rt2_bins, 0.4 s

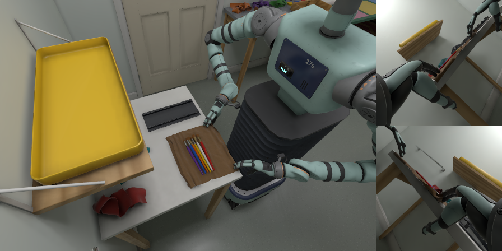R 337 -113 -13, 55 32 -77, 66 38 64, 75, tips 12 -4 104, 18 83 105, 3 83 106. L 321 146 -15, 56 -32 -77, -66 38 -64, 75, tips 12 5 105, 18 -83 106, 4 -83 105. Base. Camera 673 336 709, -26 -53 -80, -91 40 3

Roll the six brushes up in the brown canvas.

0 123 127 127 128 128 128 19 128 128 128 128 128 128 128 128 128 127 128 126 128 128 128 18 128 128 128 128 128 128 128 128 128 128 128 128
